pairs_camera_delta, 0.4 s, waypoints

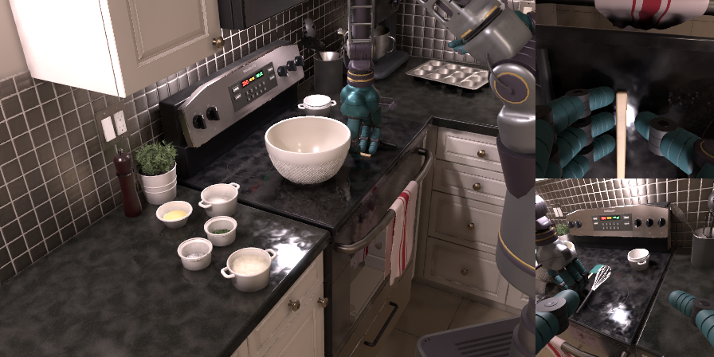R 673 -462 1988, -94 27 20, 10 -35 93, 122, tips 0 -77 232, 37 165 206, 0 74 234, -37 165 206. L 307 -101 1907, 7 86 51, -48 47 -74, 26, tips 0 28 231, 37 -26 235, 0 -26 235, -37 -26 235. Camera 921, -6 -86 -50

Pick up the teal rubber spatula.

R: position x=-1 y=+0 z=+1 grip=+1 thumb thumb_x=+0 thumb_y=+0 thumb_z=+0 index index_x=+0 index_y=+1 index_z=-1 ring ring_x=+0 ring_y=+1 ring_z=-1 | L: position x=-1 y=+0 z=+1 rotation rx=+0.6 ry=+0.4 rz=-0.4 grip=-3 thumb thumb_x=+0 thumb_y=-2 thumb_z=+1 index index_x=+0 index_y=+4 index_z=+0 middle middle_x=+0 middle_y=+4 middle_z=+0 ring ring_x=+0 ring_y=+4 ring_z=+0
